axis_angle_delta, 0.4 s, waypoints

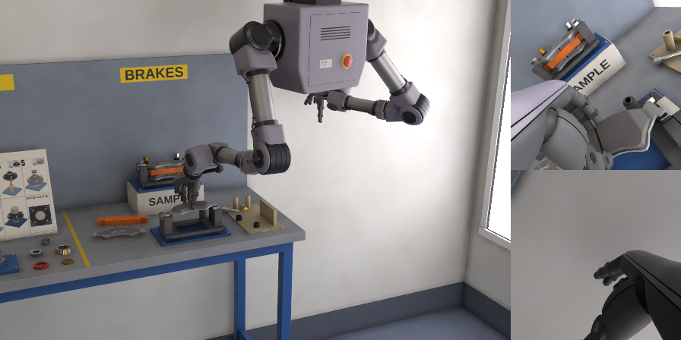R 418 -400 1178, 42 -11 -90, 87 -22 43, 96, tips 15 -12 123, 26 105 124, 5 106 125, -16 106 122, -40 102 103. L 299 278 964, 1 5 -100, -97 25 0, 36, tips 15 -21 124, 23 -72 125, 5 -72 125, -12 -43 56, -28 -40 51. Base. Camera -1528 1432 1783, 75 -59 -31, -62 -79 1

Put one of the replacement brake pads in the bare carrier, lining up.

right position: 0.0 0.0 0.0; thumb: 0.0 0.0 0.0
left position: 0.1 0.2 -1.5; rotation: 1.00 -0.07 -0.01 1.0; gripper: 2.2; thumb: 0.4 -3.5 -1.2; index: -0.2 1.8 -0.5; middle: 0.0 1.9 -0.7; ring: 0.0 0.0 0.0; little: 0.0 0.0 0.0
base: 0.0 0.0 0.0
